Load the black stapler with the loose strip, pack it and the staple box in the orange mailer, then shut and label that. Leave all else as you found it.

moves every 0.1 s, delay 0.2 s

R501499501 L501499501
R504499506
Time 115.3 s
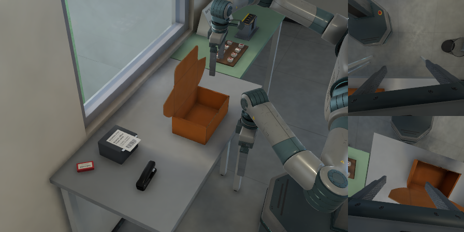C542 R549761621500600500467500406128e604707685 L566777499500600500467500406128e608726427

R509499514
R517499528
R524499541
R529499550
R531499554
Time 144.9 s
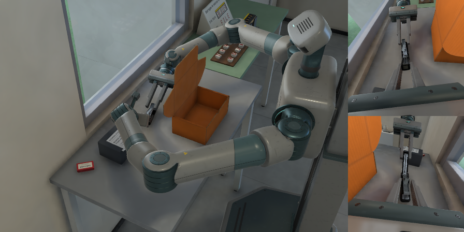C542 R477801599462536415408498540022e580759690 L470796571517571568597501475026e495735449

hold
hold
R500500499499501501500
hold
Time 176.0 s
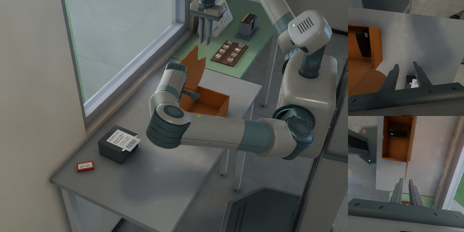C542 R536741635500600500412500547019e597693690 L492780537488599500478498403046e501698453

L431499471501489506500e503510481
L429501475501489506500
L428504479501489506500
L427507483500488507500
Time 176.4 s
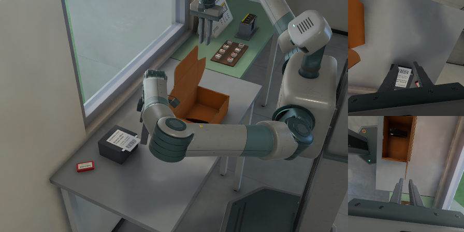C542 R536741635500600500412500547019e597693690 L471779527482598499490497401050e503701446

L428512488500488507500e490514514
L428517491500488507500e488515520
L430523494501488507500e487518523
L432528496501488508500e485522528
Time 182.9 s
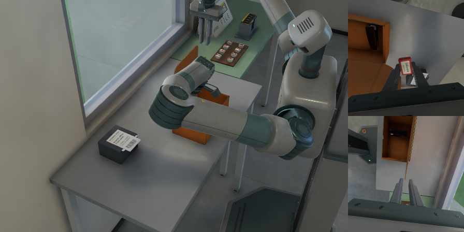C542 R536741635500600500412500547019e597693690 L509774551466594506481500402037e502687471

L547507559501510500500e505497576
L543508562501511500500e508501575
L540508564501511500500e510504572
L536508565501511500500e513508570
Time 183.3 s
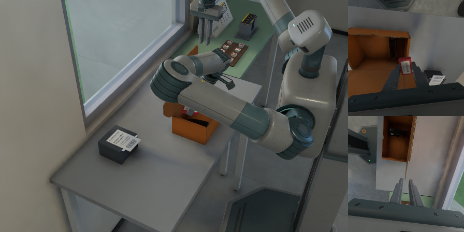C542 R536741635500600500412500547019e597693690 L523776570467594510471500404037e503684496

L532509566501511500500e514511566
L527511565501511500500e514514561
L520512555501510500500
L512513542501508500500
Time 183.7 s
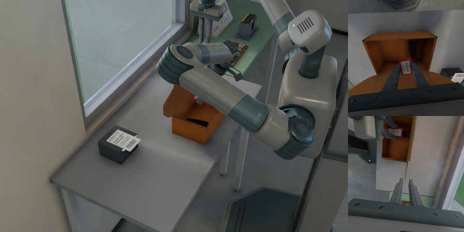C542 R536741635500600500412500547019e597692690 L534780593468594514458499409037e507686518

L506510525
L502506512
hold
hold
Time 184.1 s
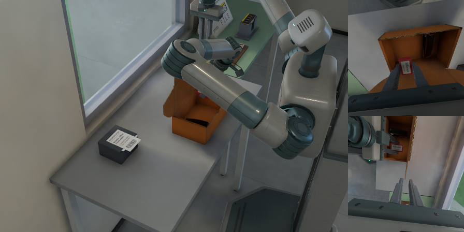C542 R536741635500600500412500547019e597692690 L536783602469594516454500411037e509690527

hold
hold
hold
L500499498
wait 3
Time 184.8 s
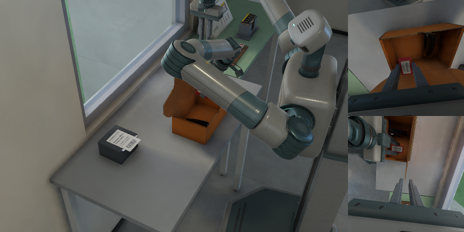C542 R536741635500600500412500547019e597692690 L536783602469594516453500411037e509691527

L501510497500501500500
L502524496
L502543496500501499500
L502555497
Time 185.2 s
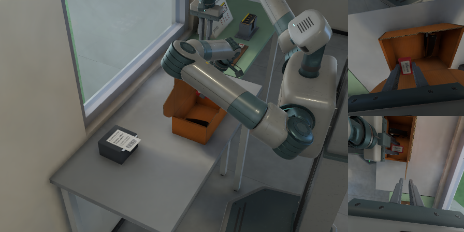C542 R536741635500600500412500547019e597692690 L536786602469594516453500412037e509692528

L501557498e494537516
L501551498
L502538499
L501527499
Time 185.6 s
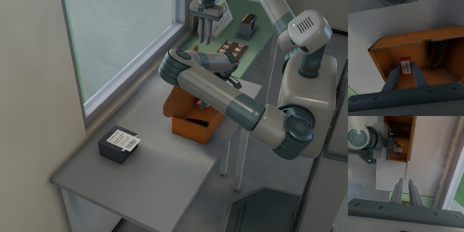C542 R536741635500600500412500547019e597692690 L536803601470594516453500412037e506703532

L501516499
hold
hold
hold
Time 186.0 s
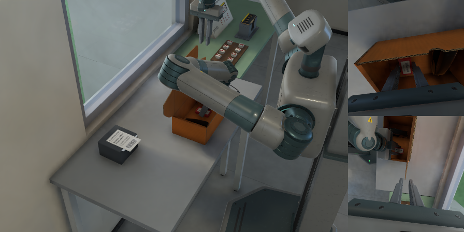C542 R536741635500600500412500547019e597692690 L536810601470594516453500412037e506708534

hold
L501499499500500500510
L501499499500500500509
hold
hold
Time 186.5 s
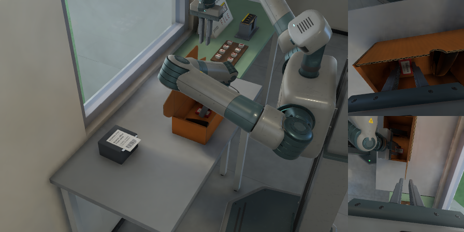C542 R536741635500600500412500547019e597692690 L536811601470594516453500412046e506708534

L500497499
L500486499
L500471499
L500452499
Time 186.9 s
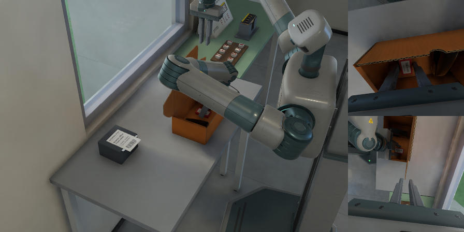C542 R536741635500600500412500547019e597692690 L536810601470594516453500412046e506708534

L501438498e507459483
L501428498
L501426499
L501434499
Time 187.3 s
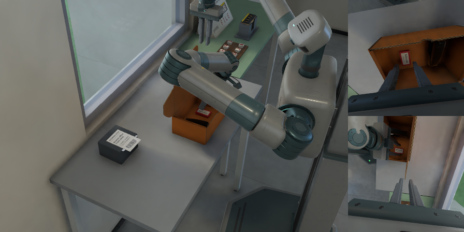C542 R536741635500600500412500547019e597692690 L536793601470594517453501412046e508696529

L500446499
L501465499
hold
hold
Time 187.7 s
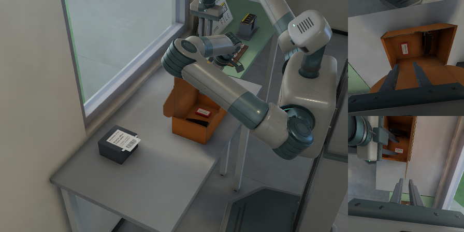C542 R536741635500600500412500547019e597693690 L536775601470594517453501412046e510686524

hold
hold
hold
B497500500
B487500501
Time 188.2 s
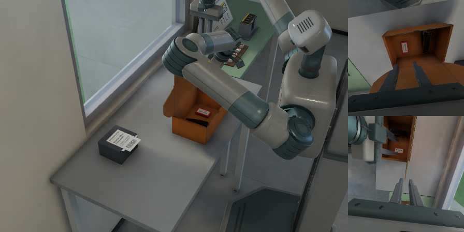C542 R536741635500600500412500547019e597693690 L536773601470594516453500412046e510685523

B473499502
B460499503
B449499504
B442498505
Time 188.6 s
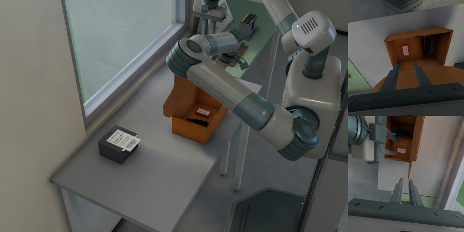C542 R544742632500600500412500547019e606692687 L545773598471594516453501412046e520685520

B438498505
B439498505
B443499504
B450499504
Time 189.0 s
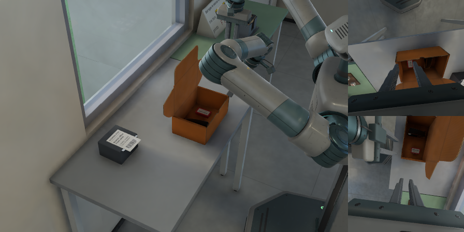C542 R569741624500600500411500546019e629693680 L570773590470594516454500411046e545685512

B460499503
B472499502
B486499501
hold
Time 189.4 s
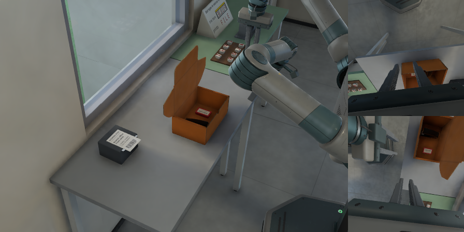C542 R585741618499600500411499545019e644693675 L587773585470594516455500411046e562686506

hold
hold
hold
hold
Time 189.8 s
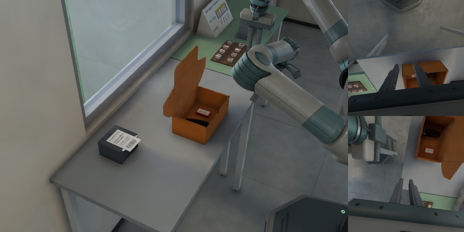C542 R584742619500600500410500545019e645693675 L586773585470594515455501411046e563686506

hold
hold
hold
hold
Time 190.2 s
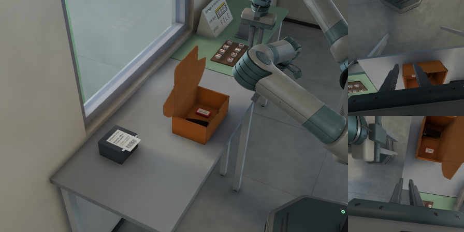C542 R585741618500600500410500545019e645692675 L587773585470594516455500411046e563685506

hold
R491500502 L491496496500505500500
R479501506 L480494492501510500500
R462504511500501500500 L463489487501518500500
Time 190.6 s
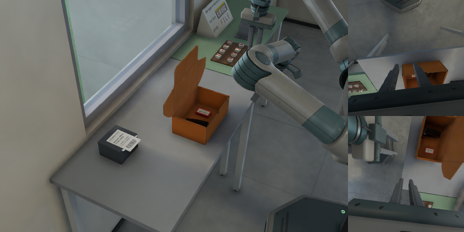C542 R585741619500600500410500545019e645693675 L587773585470594516454500411046e563685505

R449507515 L451486483502523501494
R440509519e467506487 L444482481502527501500
R437511521500501500500e464506484 L441480480502529501489
R436511523 L440478480502530501500
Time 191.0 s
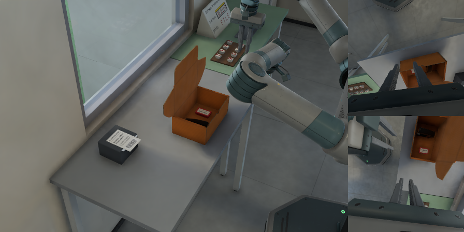C542 R571743623500600500411501545019e637694672 L573769580474594523436501423040e556689489

R436510524501501501500 L440478479502530501494
R436510524501501501500 L439477478502530501500
R439510522 L439477478502529501494
R451513518501501501500 L439478478502529502500e493524461
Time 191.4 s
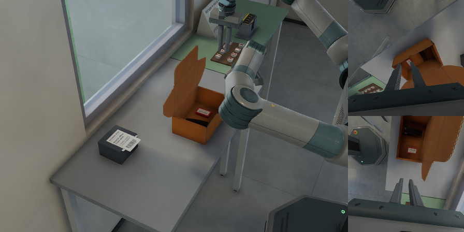C542 R548747631501600499411501546019e625696666 L552762573484593533413503451023e551697469

R464514513 L440479478502530502495e494523470
R480511508 L440480478502530502500e495522479
L440481478502530501500e494523490
R497502501 L439484477502529501500e494522498
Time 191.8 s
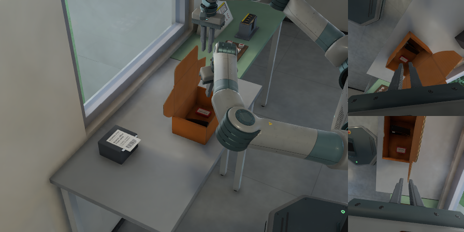C542 R536751635501600500412501547019e616699661 L532755566495592538402502481018e549704458

L438487477502529501500e494520508
L437492477502529502500e494518518
L438496478502529502500e495515528
L442501481502528502500e496514538
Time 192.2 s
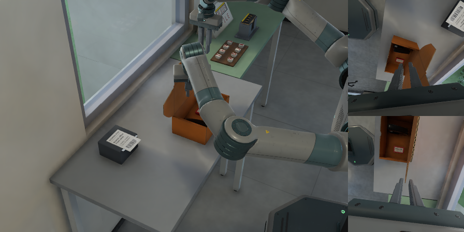C542 R536752635500600500412500547019e616700660 L515752560506592540400503509018e547710458

L446505483502526502500e497509549
L457511487502522501500
L468515492501518501500
L481515496500513502500
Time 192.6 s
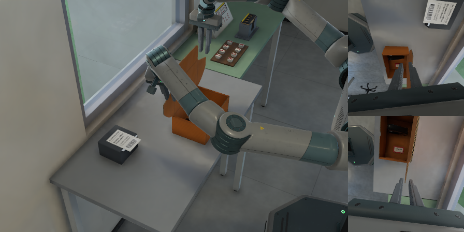C542 R536752635500600500412500547019e616700660 L497753554517590539407501537018e546713470

L491510498500508502500
hold
hold
hold
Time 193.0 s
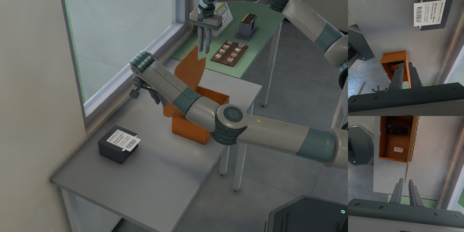C542 R536752635500600500412500547019e616700660 L492757553520590538412500547018e546715478

hold
hold
hold
hold
L503499499
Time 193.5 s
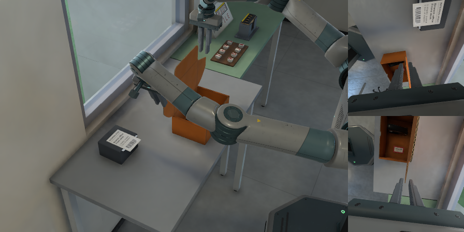C542 R536752635500600500412500547019e616700660 L492757553520591537412500547018e546715479

hold
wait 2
R501500499 L502500500
R501507499 L504506502
R501515499500501501500 L505514504500499500500
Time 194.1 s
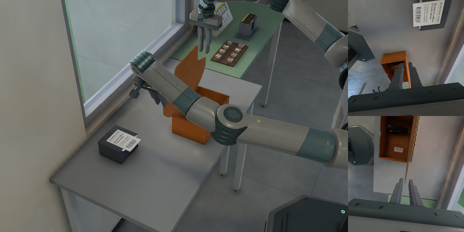C542 R536752635500600500412500547019e616700660 L492757553520591537412500547018e546715478

R501522499 L506521507
R501526499e499511504 L507524508
R501526499 L507524509500500500500
R502524499 L507522507
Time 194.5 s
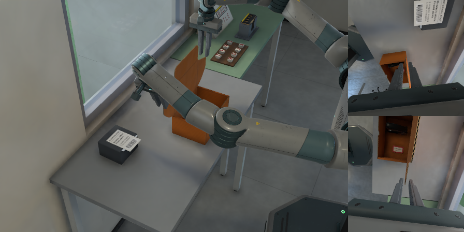C542 R536758635499600500412499548019e616703662 L494762556520591537412500547018e545719477

R502516499 L505515505
R502509499
hold
R501500499500499500494 L502499500500500500494
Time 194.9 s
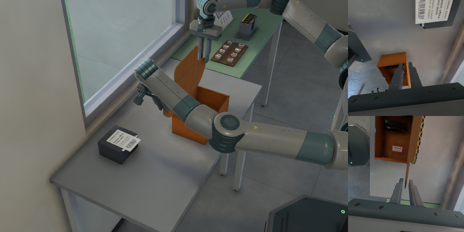C542 R536764635499600500412500548019e617705663 L495768558520591537412500547018e545722476

hold
R501499499500500500496 L501499499500500500496
L501499499
R501499499500500500497 L501499499500500500497
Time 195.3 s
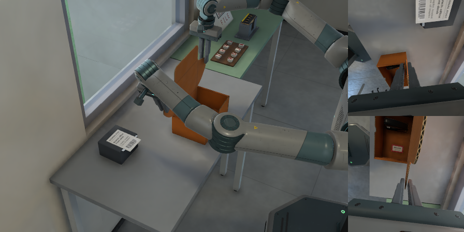C542 R536765635500600500412500547006e617705663 L495768558520591537412500547006e545722477

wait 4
L502499499500500500504
R501498499
hold
hold
hold
